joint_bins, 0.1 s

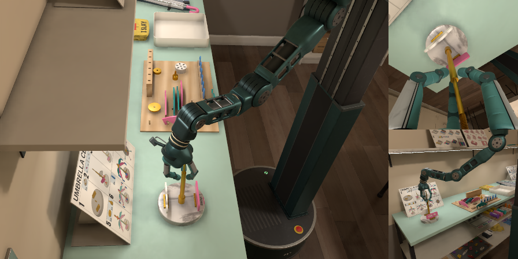R joints -21 49 56 -3 -76 -167, 606 213 194, -21 2 -98, -97 -16 20, 22, tips 0 -19 153, 17 10 152, -17 10 153. Torso joints 788. Base. Camera 881 903 1183, -27 -64 -72, -94 32 7

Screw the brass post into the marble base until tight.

128 128 128 128 128 129 21 128 130 128 126 127 128 130 127 128 128 128 128 128
